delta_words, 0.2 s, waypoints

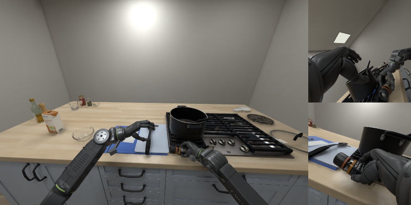R 165 481 457, -47 81 35, 9 -35 93, 36, tips 15 16 104, 17 65 105, 3 64 105, -11 63 102, -23 63 92. L -22 314 403, 84 51 17, -48 85 -19, 51, tips 12 -7 105, 18 -71 106, 3 -71 105, -10 -72 102, -23 -73 92. Camera 543, 0 36 93, 100 0 0

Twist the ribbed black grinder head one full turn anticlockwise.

R left 5 up 27 near 8 tipaway 3 ccw 1 tipleft 11 close 15t501537485i500478494m500489497r500495499l500499500 L right 28 down 16 away 10 tipaway 9 cw 8 tipleft 5 open 1t500500500i500500500m500499500r500500500l500500500
